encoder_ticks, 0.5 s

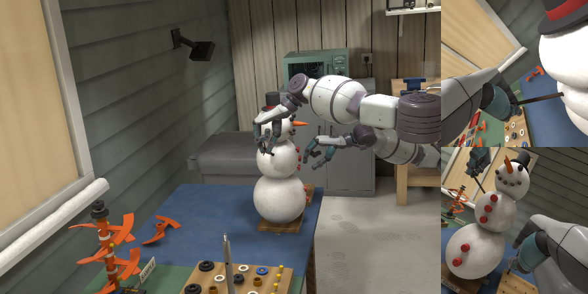R joints 28 13 -26 113 -9 -47 32, 734 -14 193, 60 20 -77, 77 9 63, 12, tips 21 35 153, 23 81 155, 9 54 93. L joints 101 50 -84 94 48 -73 52, 848 308 371, 10 18 -98, -99 -10 -12, 0, tips 22 -48 153, 25 -69 155, 9 -56 79. Torso joints 535. Base. Camera 484 1828 914, 31 -90 -32, -95 -30 -10
2361,2194,1748,3334,1951,1519,2408,12,21,35,153,23,81,155,9,54,93,3199,2619,1096,3118,2597,1222,2634,0,22,-48,153,25,-69,155,9,-56,79,535,0,0,2048

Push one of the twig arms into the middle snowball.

2361,2194,1748,3334,1951,1518,2408,13,21,35,153,23,81,155,9,54,93,3184,2595,1095,3125,2574,1210,2664,0,22,-49,152,25,-68,154,9,-55,79,535,0,0,2048
